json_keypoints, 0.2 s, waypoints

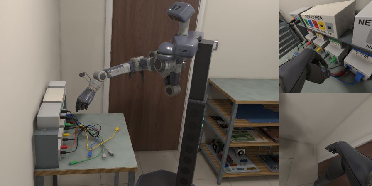R 390 -280 133, 0 0 -100, 100 0 0, 96, tips 15 -12 123, 21 106 124, 4 106 125, -13 107 122, -28 104 102. L 536 389 112, 33 0 -94, 0 -100 0, 0, tips 15 -36 123, 16 -58 124, 6 -43 74, -10 -40 66, -22 -39 59. Base. Camera -224 1760 834, 26 -90 -36, -95 -30 8
{"right": {"points": [389.8, -279.9, 253.1, 331.9, -279.6, 133.1, 447.9, -279.6, 133.2], "thumb": [14.9, -12.0, 123.1], "index": [21.1, 105.7, 124.2], "middle": [4.0, 106.3, 125.3], "ring": [-12.5, 106.7, 121.6], "little": [-28.2, 104.4, 102.2]}, "left": {"points": [496.6, 389.1, 225.8, 536.3, 379.3, 112.5, 536.2, 399.3, 112.5], "thumb": [15.4, -35.8, 123.4], "index": [16.3, -57.9, 124.5], "middle": [6.4, -43.4, 73.8], "ring": [-9.9, -40.3, 65.7], "little": [-21.5, -39.1, 59.4]}, "base": [0.0, 0.0, 0.000]}

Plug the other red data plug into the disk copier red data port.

{"right": {"points": [389.7, -280.0, 253.3, 331.9, -279.7, 133.2, 447.9, -279.7, 133.4]}, "left": {"points": [503.9, 391.1, 209.8, 544.8, 378.5, 97.0, 545.0, 402.9, 97.0], "thumb": [15.3, -32.4, 124.4], "index": [15.0, -61.4, 125.0], "middle": [6.3, -43.4, 74.5], "ring": [-9.9, -40.2, 66.5], "little": [-21.4, -39.2, 60.2]}, "base": [0.1, 0.0, 0.000]}
